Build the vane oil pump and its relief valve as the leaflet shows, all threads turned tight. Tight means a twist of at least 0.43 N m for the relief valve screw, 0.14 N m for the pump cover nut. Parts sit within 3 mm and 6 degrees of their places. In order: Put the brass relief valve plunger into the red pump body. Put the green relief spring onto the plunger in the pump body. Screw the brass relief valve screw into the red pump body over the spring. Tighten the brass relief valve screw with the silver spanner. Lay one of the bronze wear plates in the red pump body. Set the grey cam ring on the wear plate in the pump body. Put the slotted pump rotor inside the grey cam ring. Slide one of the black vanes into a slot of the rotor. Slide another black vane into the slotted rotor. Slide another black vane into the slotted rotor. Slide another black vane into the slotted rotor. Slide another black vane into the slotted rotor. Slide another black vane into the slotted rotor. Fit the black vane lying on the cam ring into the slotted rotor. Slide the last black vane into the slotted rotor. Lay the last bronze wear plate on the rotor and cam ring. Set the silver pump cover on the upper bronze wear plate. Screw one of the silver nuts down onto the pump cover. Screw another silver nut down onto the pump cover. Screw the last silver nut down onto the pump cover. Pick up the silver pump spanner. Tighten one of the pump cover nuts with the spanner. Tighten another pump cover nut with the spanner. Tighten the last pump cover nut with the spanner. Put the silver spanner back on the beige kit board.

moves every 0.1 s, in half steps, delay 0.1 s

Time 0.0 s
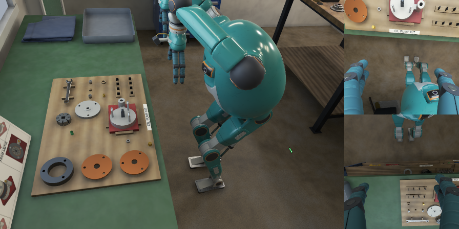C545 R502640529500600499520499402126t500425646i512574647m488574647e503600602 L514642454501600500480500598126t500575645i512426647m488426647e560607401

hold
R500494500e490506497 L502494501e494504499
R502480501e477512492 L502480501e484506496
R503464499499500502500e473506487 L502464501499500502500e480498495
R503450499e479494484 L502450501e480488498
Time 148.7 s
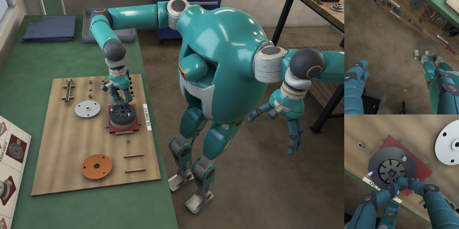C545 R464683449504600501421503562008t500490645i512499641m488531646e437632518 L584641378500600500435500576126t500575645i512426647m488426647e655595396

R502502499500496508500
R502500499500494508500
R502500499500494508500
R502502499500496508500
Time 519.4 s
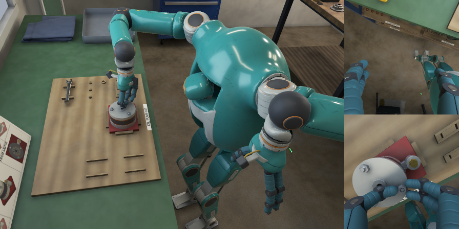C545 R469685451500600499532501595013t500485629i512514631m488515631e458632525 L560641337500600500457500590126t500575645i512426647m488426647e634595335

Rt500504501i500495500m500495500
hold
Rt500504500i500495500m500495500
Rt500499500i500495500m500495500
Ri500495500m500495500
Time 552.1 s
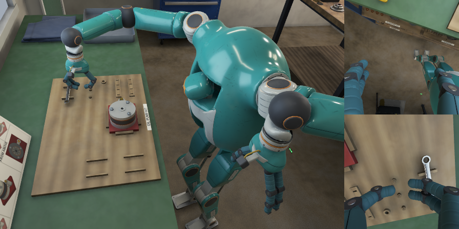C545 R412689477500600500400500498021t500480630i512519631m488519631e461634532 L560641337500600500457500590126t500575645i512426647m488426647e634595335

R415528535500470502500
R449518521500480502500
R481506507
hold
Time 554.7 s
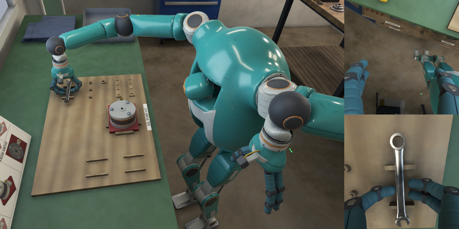C545 R398703484500600500402500480021t500480630i512519631m488519631e459639525 L560641337500600500457500590126t500575645i512426647m488426647e634595335

hold
Rt500505500i500495500m500495500
hold
Rt500505500i500495500m500495500
Rt500504500i500495500m500495500
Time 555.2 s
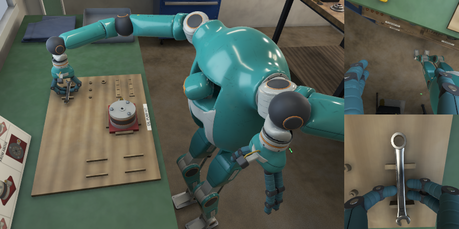C545 R398703484500600500402500480013t500485630i512515631m488515631e459639525 L560641337500600500457500590126t500575645i512426647m488426647e634595335

Ri500495500m500495500
Rt500498500i500499500m500499500
Rt500503497i500497498m500497498
R500502500t500507494i500494496m500494496
Rt500511493i500492495m500492495
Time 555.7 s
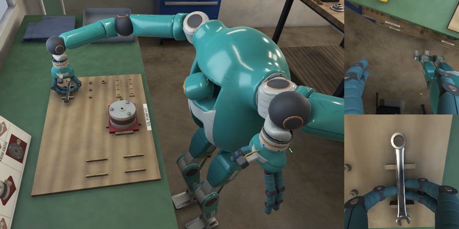C545 R398703484500600500402500480009t500485629i512512631m488512630e459639525 L560641337500600500457500590126t500575645i512426647m488426647e634595335

hold
Rt500510495i500491496m500491496
hold
R500494500
R500488500
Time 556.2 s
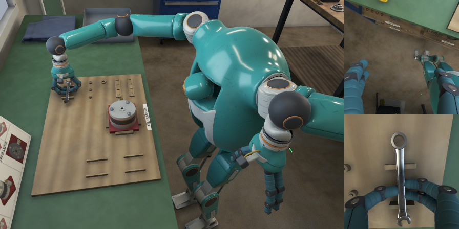C545 R398703484500600500402500480008t500487628i512512630m488512630e459639525 L560641337500600500457500590126t500575645i512426647m488426647e634595335

R498482500
R500480500
R500478500
R500478500
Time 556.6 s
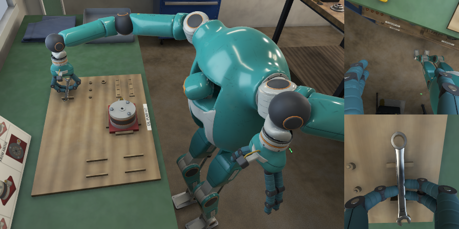C545 R398698484500600500402500481008t500487628i512512630m488512630e459637526 L560641337500600500457500590126t500575645i512426647m488426647e634595335

R500484500
hold
hold
hold
R514486498500480500500
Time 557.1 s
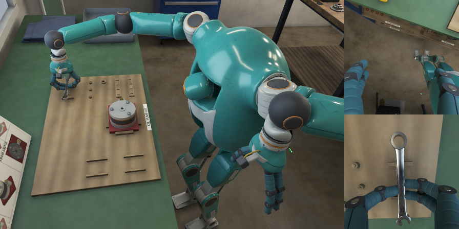C545 R398697484500600500402500480008t500487628i512512630m488512630e459636526 L560641337500600500457500590126t500575645i512426647m488426647e634595335

R528472497500458500500
R540472495498444502500
R544482494498438502500
R546486494500436500500
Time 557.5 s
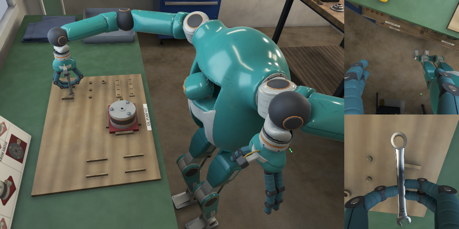C545 R404692483499600499413499451008t500487628i512512630m488512630e461634533 L560641337500600500457500590126t500575645i512426647m488426647e634595335

R546486494500434500500
R545486492500434500500e511484527
R546486494500436500500e510482525
R544486494500436500500
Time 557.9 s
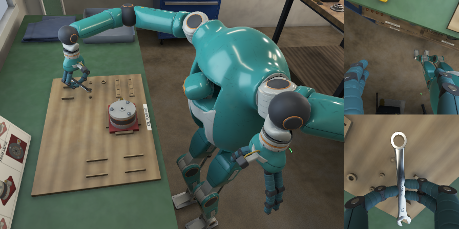C545 R414689481499600499446499416008t500487628i512512630m488512630e464631539 L560641337500600500457500590126t500575645i512426647m488426647e634595335

R544484494498434500500
R546486494498434498500
R545486492500436500500
R545486492500434500500
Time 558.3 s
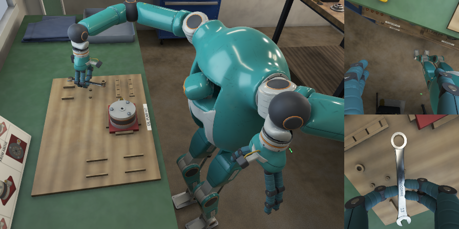C545 R424686480499600498491498400008t500487628i512512630m488512630e466629543 L560641337500600500457500590126t500575645i512426647m488426647e634595335

R545486492500434500500
R544486494500434498500
R544484494500436498500t500509496i500491495m500491495
R546484494500436500500
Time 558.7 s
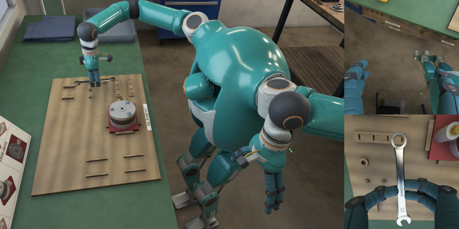C545 R433683478500600498540498408008t500487628i512512630m488512630e468627546 L560641337500600500457500590126t500575645i512426647m488426647e634595335

R546486494500434500500
R546486494498434498500e508484509
R543486492498434498500
R544484494500434500500
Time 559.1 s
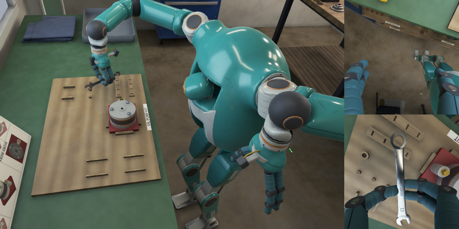C545 R443680477501600497578498437008t500486629i512511630m488511630e469624548 L560641337500600500457500590126t500575645i512426647m488426647e634595335

R546488494502436500500
R543486492500434500500
R545488492500432498500
R544494494500434498500
